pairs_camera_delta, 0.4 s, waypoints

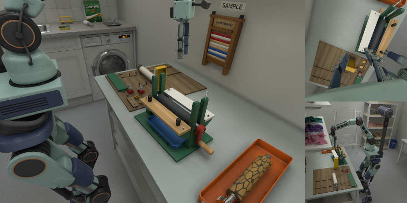R 127 -209 699, 5 87 49, -39 47 -79, 62. Base. Camera 519, 1 -83 -56

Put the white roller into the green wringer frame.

position x=-59 y=-38 z=+132 rotation rx=+2.9 ry=+14.4 rz=+10.7 | base forward=+0 left=+0 turn_left=+0.0
